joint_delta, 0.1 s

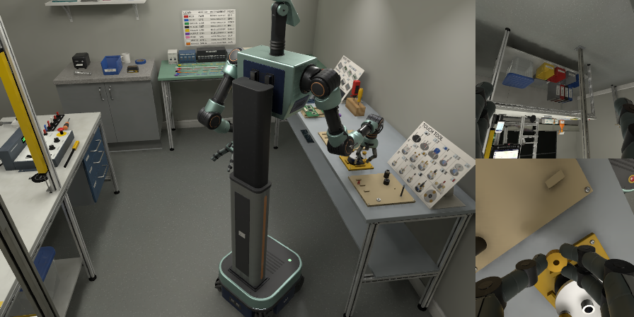R joints 12 13 85 14 -97 -110, 479 -317 942, 0 2 -100, -33 94 2, 11, tips 0 -15 145, 12 13 146, -12 13 146. L joints -41 7 102 1 -111 84, -28 298 882, -76 10 -65, -14 -99 0, 126, tips 0 75 145, 12 -74 147, -12 -74 147. Torso joints 920. Base. Camera -1138 -912 1964, 60 59 -54, 69 -72 -1

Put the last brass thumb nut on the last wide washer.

R530456477449486265489t500514494i500488495m500488495 B500500500
